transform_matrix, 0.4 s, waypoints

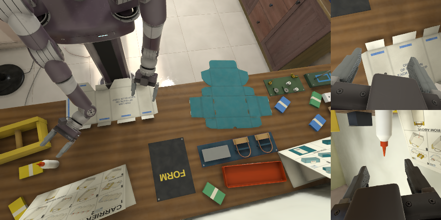R 575 -229 146, 68 -73 -6, 71 68 -18, 72. L 402 204 168, 52 -25 -82, -43 -90 1, 94. Base. Camera 728 187 907, -30 14 -94, 20 98 8
right matrix: -0.177 0.714 0.678 0.575 -0.077 0.677 -0.732 -0.229 -0.981 -0.182 -0.064 0.146; gripper: 0.072
left matrix: 0.739 -0.430 0.519 0.402 -0.346 -0.903 -0.255 0.204 0.578 0.008 -0.816 0.168; gripper: 0.094
base: 0.000 0.000 0.000

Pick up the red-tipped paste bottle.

right matrix: -0.032 0.774 0.632 0.622 0.062 0.633 -0.772 -0.285 -0.998 0.014 -0.068 0.085
left matrix: 0.740 -0.430 0.517 0.404 -0.346 -0.903 -0.255 0.203 0.577 0.010 -0.817 0.168
